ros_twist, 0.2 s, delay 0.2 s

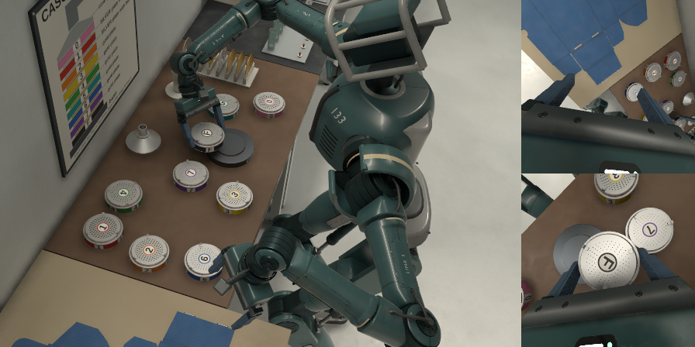R 423 -167 836, -34 37 -87, 72 69 1, 97. L 335 447 1014, 36 -8 -93, 45 -86 25, 110. Base. Camera 344 1127 2141, -4 -67 -74, -100 -3 9

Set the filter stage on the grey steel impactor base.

right_twist: {linear: {x: 0.002, y: -0.001, z: 0.001}, angular: {x: 0.02, y: -0.02, z: 0.01}}
right_gripper: {position: 0.088}
left_twist: {linear: {x: 0.000, y: 0.000, z: 0.000}, angular: {x: 0.00, y: 0.00, z: 0.00}}
left_gripper: {position: 0.110}
cmd_vel: {linear: {x: 0.000, y: 0.000}, angular: {z: 0.00}}
